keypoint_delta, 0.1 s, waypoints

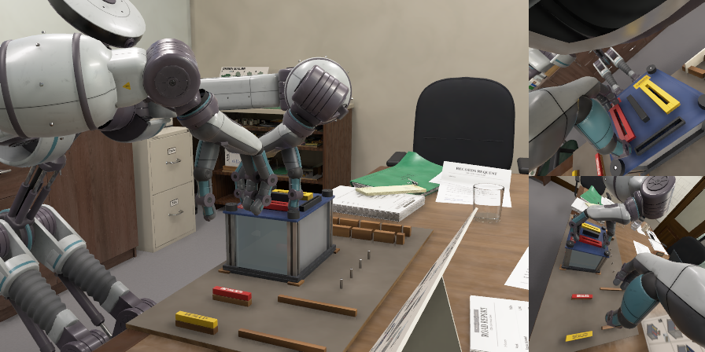R -58 259 962, -2 100 0, 82 2 58, 62, tips 21 17 153, 33 99 154, 9 99 155. L 7 310 1198, -5 100 -5, 84 1 -54, 88, tips 22 -3 153, 34 -113 154, 9 -111 155. Base. Camera 1223, 0 21 98, 100 1 0

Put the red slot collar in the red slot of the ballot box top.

R500500500505500502497500498t500500501i500500500m500499500 L495501494495500517518501501t501491500i500504500m500504500 B500500500
